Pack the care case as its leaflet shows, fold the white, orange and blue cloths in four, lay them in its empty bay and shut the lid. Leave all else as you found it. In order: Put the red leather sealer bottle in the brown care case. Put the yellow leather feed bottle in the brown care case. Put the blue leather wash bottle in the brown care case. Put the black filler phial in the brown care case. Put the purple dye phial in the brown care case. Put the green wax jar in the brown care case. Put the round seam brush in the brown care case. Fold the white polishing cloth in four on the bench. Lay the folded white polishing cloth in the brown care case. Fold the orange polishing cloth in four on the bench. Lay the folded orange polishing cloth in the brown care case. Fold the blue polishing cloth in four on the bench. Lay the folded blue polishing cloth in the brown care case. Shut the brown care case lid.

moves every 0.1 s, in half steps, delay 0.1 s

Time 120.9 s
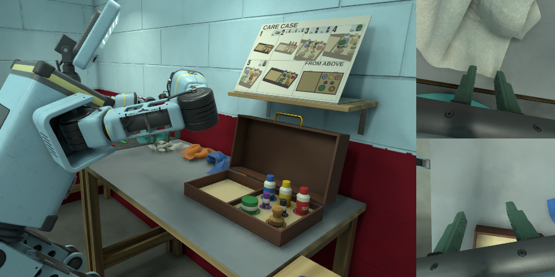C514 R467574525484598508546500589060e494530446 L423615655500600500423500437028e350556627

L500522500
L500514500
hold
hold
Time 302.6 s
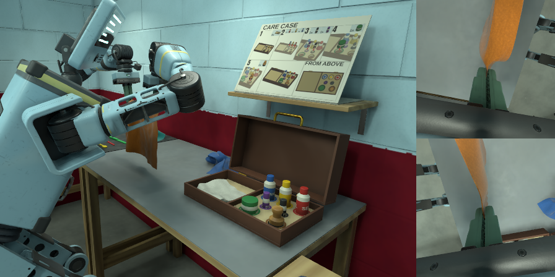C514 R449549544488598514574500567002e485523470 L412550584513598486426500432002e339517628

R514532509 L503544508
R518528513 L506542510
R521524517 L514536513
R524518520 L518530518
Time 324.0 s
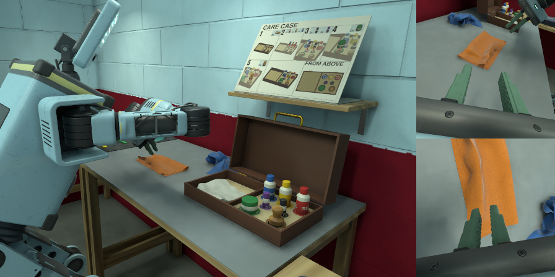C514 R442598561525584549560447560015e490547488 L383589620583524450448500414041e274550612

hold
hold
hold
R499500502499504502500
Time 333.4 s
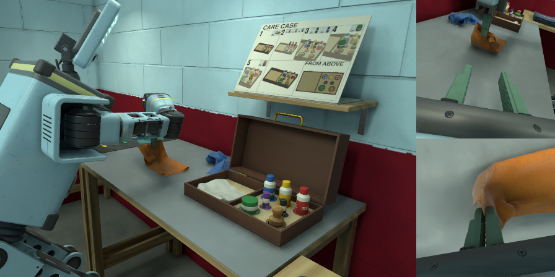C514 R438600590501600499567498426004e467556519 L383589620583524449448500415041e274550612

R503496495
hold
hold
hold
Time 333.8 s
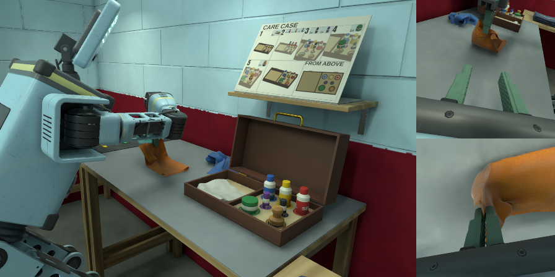C514 R439599589500600499567499426004e467556519 L383589620583524449448500415041e274550612

R504500495504500502500
R509498491505500504500
R516496481507500508500
R522494473509500509500
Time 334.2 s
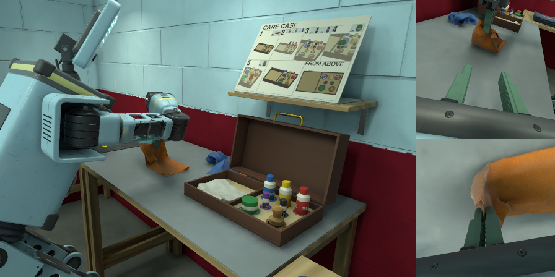C514 R440599587497600503567504426004e471558515 L383589620583524449448500415041e274550612

R528494469511500510500
R528494469511500510500
R526496468513500510500
R525498470513500510500
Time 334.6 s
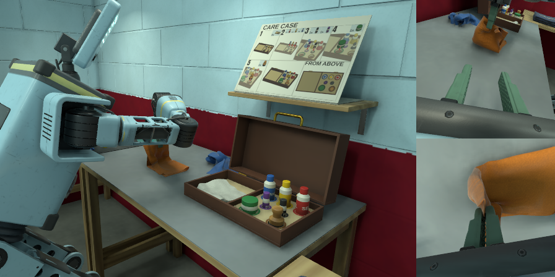C514 R446597580490599511566515427004e480561504 L383589620583524449448500415041e274550612

R526504468512500512500
R525508470512500512500
R525512472512500512500
R525514472513498510500
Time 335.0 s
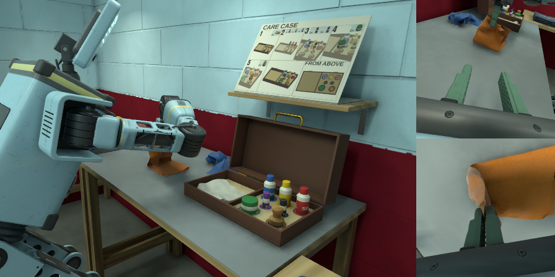C514 R452599574482596520565527429004e486566492 L383589620583524449448500415041e274550612

R524516474513500510500
R524514474513500510500
R521516475512500512500
R520518476512500512500
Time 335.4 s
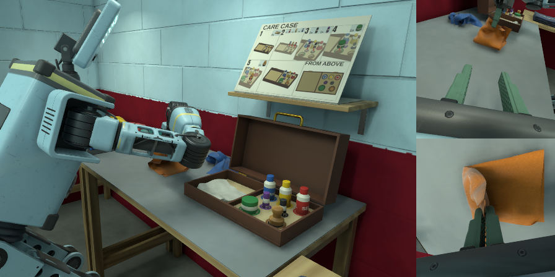C514 R457602568474592529562539432004e489571480 L383589620583524449448500415041e274550612

R518520480513500510500
R518520482513500510500
R516520481513500510500
R516520481513500510500
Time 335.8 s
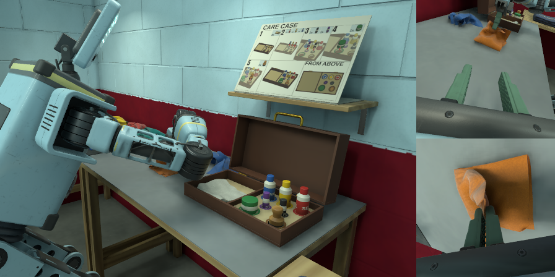C514 R461607564467587537559550436004e490576469 L383589620583524449448500415041e274550612

R514522485513500510500
R510522487512500512500
R510522489512500512500
R509520491511500510500
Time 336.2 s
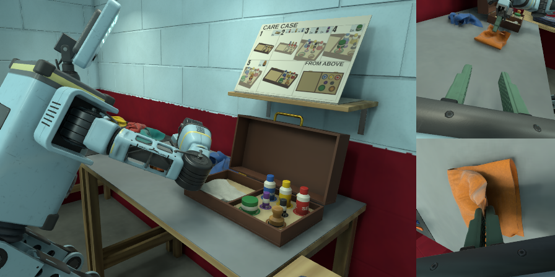C514 R463611561460580544554560441004e489581461 L383589620583524449448500415041e274550612

R507516494508500506500
R504510497505500504500
R501504498503500504500
hold
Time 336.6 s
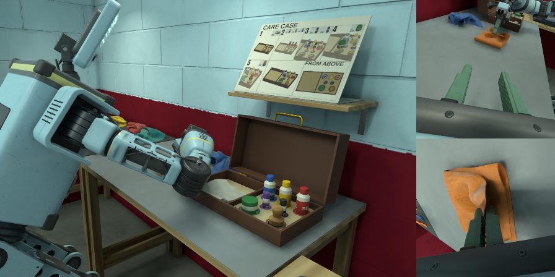C514 R464614560457577547552564443004e489583457 L383589620583524449448500415041e274550612

hold
hold
R500500500500500500511
hold
hold
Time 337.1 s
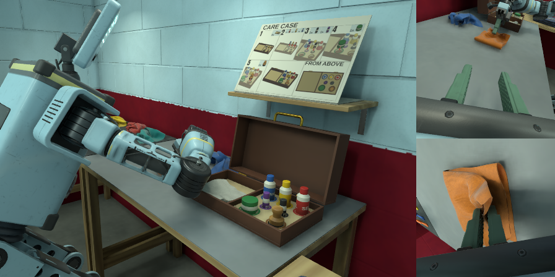C514 R464614560456577547551564443015e489583457 L383589620583524449448500415041e274550612

hold
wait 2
R504500495
R510500489502500501500
R518498480504500502500
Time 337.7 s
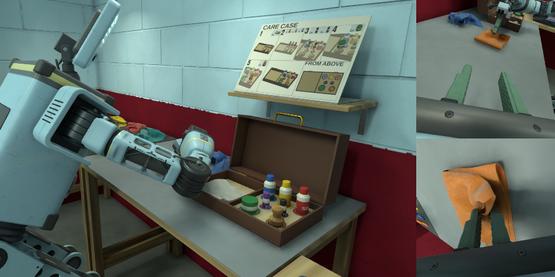C514 R465614559456576548551565444015e489583456 L383589620583524449448500415041e274550612

R525496472504500502500
R528490469
R528486469498500499503
R524482474494500495500
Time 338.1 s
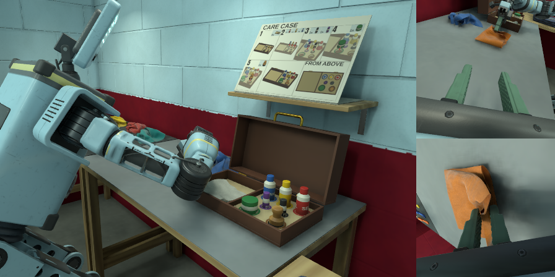C514 R471612553456575549551566444018e489581449 L383589620583524449448500415041e274550612

R516478481490500493503
R510474489489500490500
R504472495487500490503
R502470496487500490500
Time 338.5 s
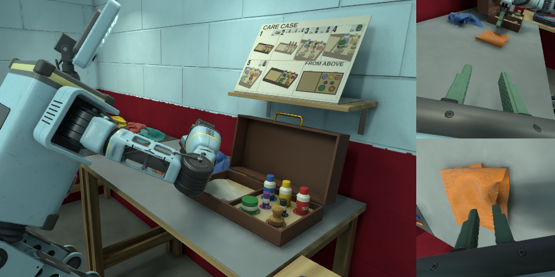C514 R474606550461582543555557439024e491577451 L383589620583524449448500415041e274550612

R501474498489500490500
R501480498493500492500
R501488498494500495500
hold
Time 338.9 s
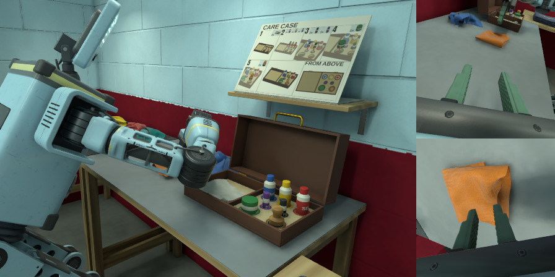C514 R474602549466587537558550436024e493573454 L383589620583524449448500415041e274550612

hold
hold
R496498505498500499503
R490498511495500496507
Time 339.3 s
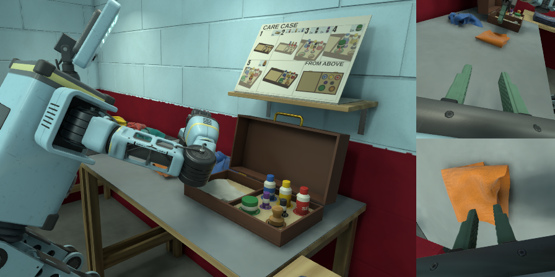C514 R474602550467587536558549435027e493573455 L383589620583524449448500415041e274550612

R484498519491500491500
R477498525486500487504
R473498529485500486500
R473496529485500486505e499478564
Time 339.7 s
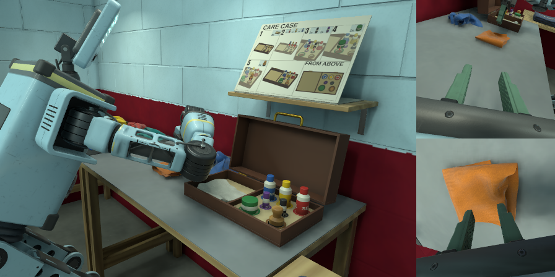C514 R469601554474592529562538432035e493571465 L383589620583524449448500415041e274550612

R475496530483500485500
R475496530483500485504
R473498529485500486500
R473498529485500486505
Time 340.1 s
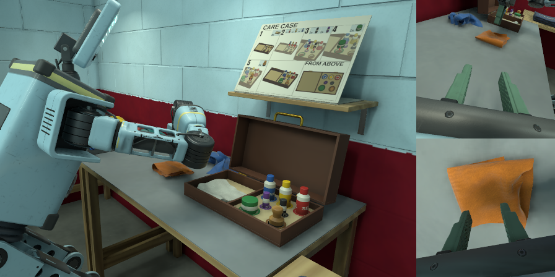C514 R463600561485597517565523428044e491566479 L383589620583524449448500415041e274550612

R473504529483500485500
R475512530483500485503
R475520530483500485500
R476526526485500486500
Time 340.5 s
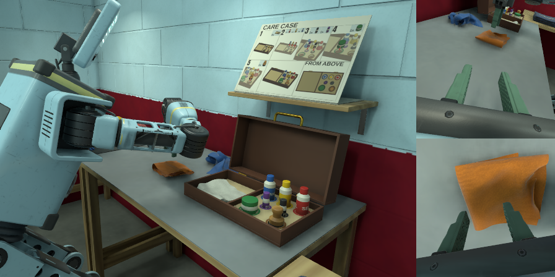C514 R458603567496600504567506426052e486564493 L383589620583524449448500415041e274550612

R481536522488500488500
R486544515491500491500
R493550510
R496552505498500499503
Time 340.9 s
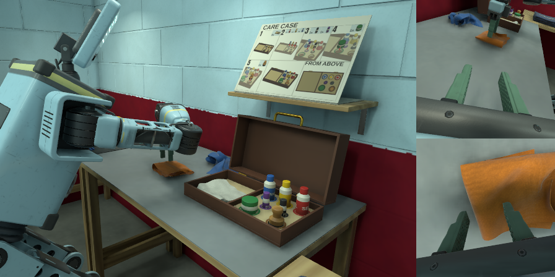C514 R454612571503600497567496426052e481566501 L383589620583524449448500415041e274550612

R500542500500500500500
R500526500
R500512500
R500504500
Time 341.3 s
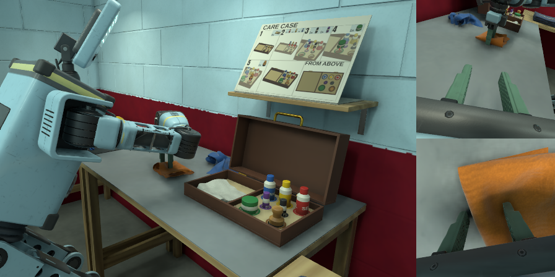C514 R454618571503600497567496426055e480569500 L383589620583524449448500415041e274550612

hold
hold
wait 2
R500500500500500500494
hold
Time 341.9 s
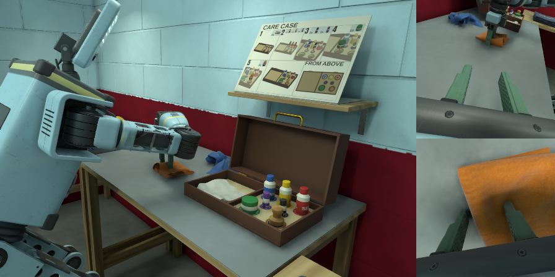C514 R454618571503600497567496426049e480569500 L383589620583524449448500415041e274550612

hold
hold
R500500500500500500494
hold
hold
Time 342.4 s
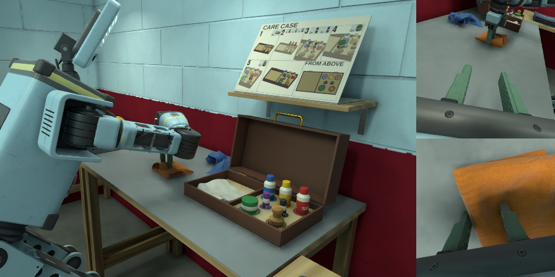C514 R454618571503600497567496426043e480569500 L383589620583524449448500415041e274550612

hold
R500500500500500500494
hold
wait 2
R500500500500500500495
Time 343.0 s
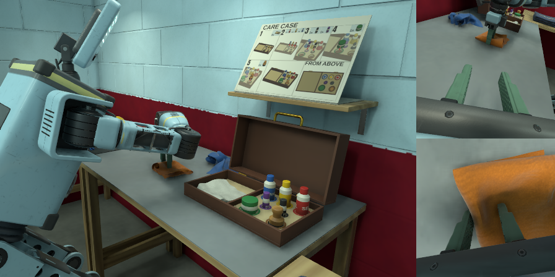C514 R454618571503600497567496426037e480569500 L383589620583524449448500415041e274550612

hold
hold
hold
R500500500500500500494
hold
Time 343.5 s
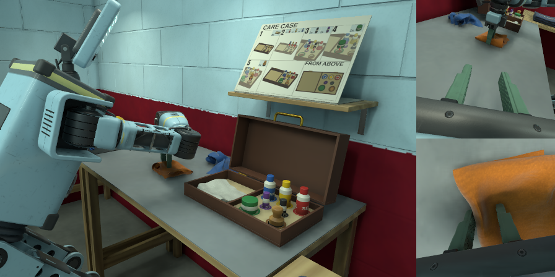C514 R454618571503600497567496426026e480569500 L383589620583524449448500415041e274550612

hold
hold
R500500500500500500495
hold
hold
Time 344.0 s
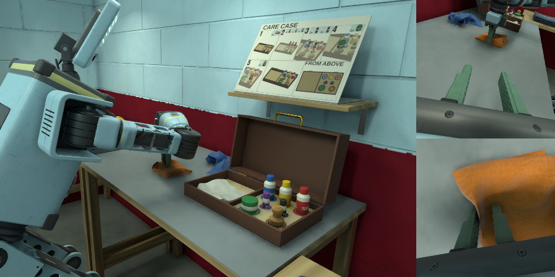C514 R454618571503600497567496426021e480569500 L383589620583524449448500415041e274550612

hold
R498500499500500500494
hold
R500500500
hold
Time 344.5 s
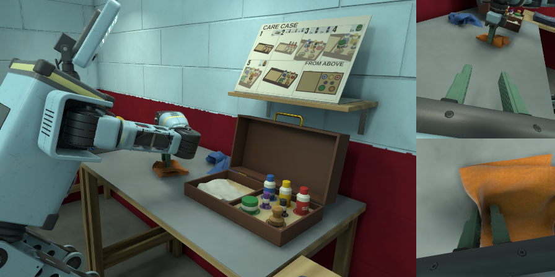C514 R454618571503600497567496426015e480569500 L383589620583524449448500415041e274550612

R500500500500500500495
hold
hold
hold
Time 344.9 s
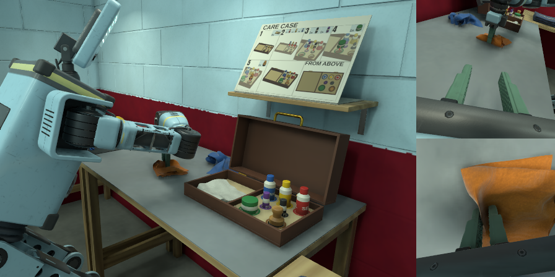C514 R454618571503600497567496426011e480569500 L383589620583524449448500415041e274550612

R500500500500500500496
hold
hold
hold
R498504499499500502497
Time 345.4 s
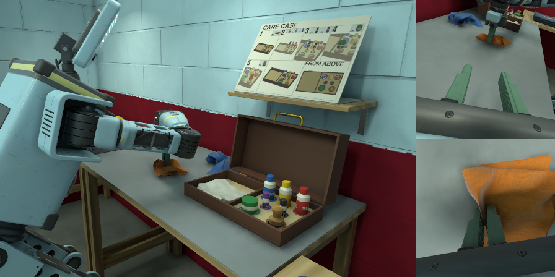C514 R454617571503600498567496426008e480568500 L383589620583524449448500415041e274550612

hold
R500508500499500502497
R500504500
hold
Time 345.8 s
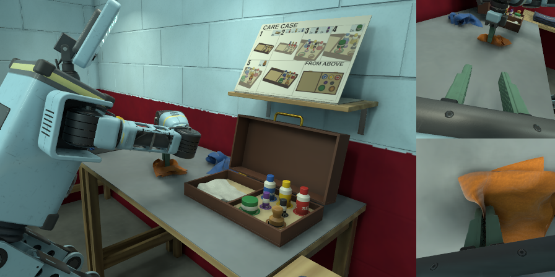C514 R454617571502600497567496426004e480568500 L383589620583524449448500415041e274550612

hold
hold
R501494498
R504480497502500501500
R508460493504500502500
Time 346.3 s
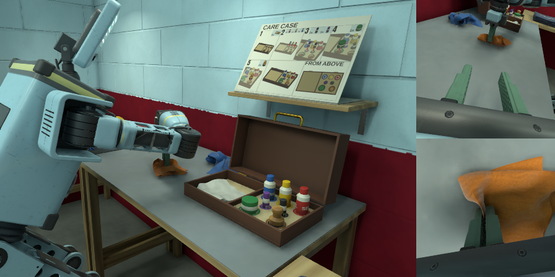C514 R454615571502600497567497426004e481568500 L383589620583524449448500415041e274550612

R510440487504498502500
R514430485504494502500e521456483
R518430482502490501500e523442480
R522430477503484499500e522442477
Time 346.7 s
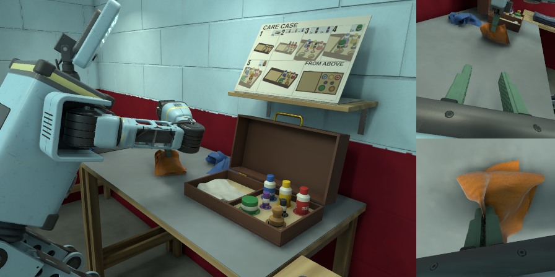C514 R458602567501600500570499428004e485559496 L383589620583524449448500415041e274550612

R523432475504480497500e520442472
R524434474502480496500e517442473
R524436474502480496500e515446469
R525444470502478496500e514450467
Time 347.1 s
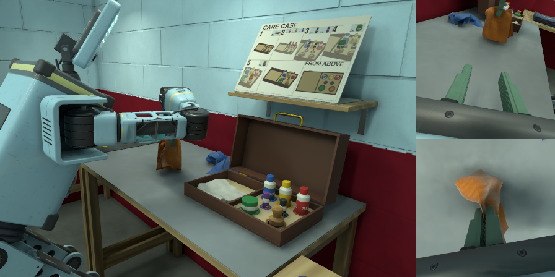C514 R463587562503600502579499439004e489547490 L383589620583524449448500415041e274550612

R527450471502476496500e513454464
R531466468501476494500e513468460
R532472466502476492500
R532482464502474492500
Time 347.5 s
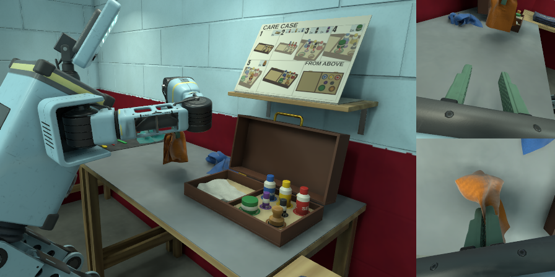C514 R469579555507600505589496454004e492539481 L383589620583524449448500415041e274550612

R532488464502474492500
R534486465502474492500
R534486465502476492500
R535488464502476492500
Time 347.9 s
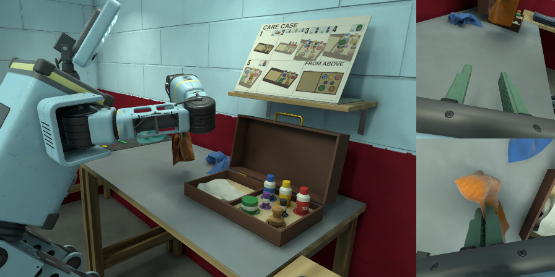C514 R477576548512599508596491472004e495539472 L383589620583524449448500415041e274550612

R532488464502474492500
R532488464502474492500
R532488464502476492500
R532488464502476492500
